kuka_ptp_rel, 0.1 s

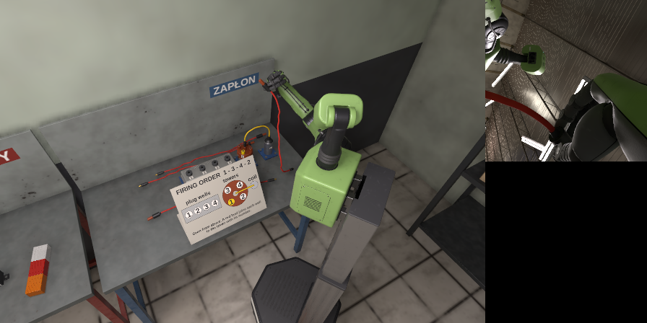R joints 36 52 73 104 73, 414 -333 578, 17 97 15, -73 2 69, 15, tips 14 31 125, 25 61 126, 6 61 125, -10 43 56. Torso joints 840. Base. Camera -41 688 1348, 33 -58 -75, -87 -49 -1

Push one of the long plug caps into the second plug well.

PTP_REL {A1 -0.15, A2 0.08, A3 0.09, A4 -0.09, A5 -0.19}
GRIP(0.5)
SET_base({forward 2.8, left 0.0, turn_left 0.45})
